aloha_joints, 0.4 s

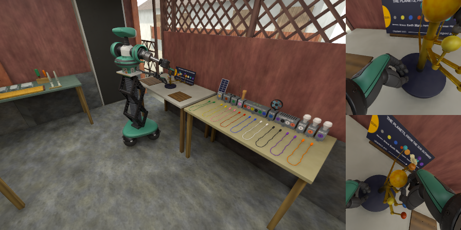R joints 41 67 -63 114 30 -66 73, 462 -290 976, 0 0 -100, 95 -30 0, 0, tips 17 40 106, 19 50 107, 7 44 69, -10 41 61, -22 40 55. L joints 28 -8 -66 59 -18 -46 106, 454 -199 841, 14 -52 -84, -97 -26 0, 6, tips 15 -36 124, 24 -57 125, 7 -58 126, -10 -41 66, -22 -39 60. Torso joints 410. Base. Camera -1255 -1617 1659, 68 51 -53, 60 -80 -1
[0.490, -0.139, -1.151, 1.025, -0.308, -0.802, 1.842, 0.07, 0.015, -0.036, 0.124, 0.024, -0.057, 0.125, 0.007, -0.058, 0.126, -0.010, -0.041, 0.066, -0.022, -0.039, 0.060, 0.717, 1.167, -1.095, 1.987, 0.528, -1.146, 1.278, 0.00, 0.017, 0.040, 0.106, 0.019, 0.050, 0.107, 0.007, 0.044, 0.069, -0.010, 0.041, 0.061, -0.022, 0.040, 0.055, 0.410, 0.000, 0.000, 0.000]

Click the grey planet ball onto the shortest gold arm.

[0.495, -0.156, -1.151, 0.969, -0.302, -0.779, 1.848, 0.12, 0.015, -0.036, 0.125, 0.024, -0.057, 0.126, 0.005, -0.069, 0.130, -0.010, -0.041, 0.066, -0.021, -0.039, 0.060, 0.702, 1.146, -1.107, 1.952, 0.511, -1.123, 1.279, 0.00, 0.018, 0.047, 0.103, 0.020, 0.044, 0.104, 0.007, 0.044, 0.064, -0.010, 0.041, 0.058, -0.021, 0.041, 0.053, 0.409, 0.000, 0.000, 0.000]
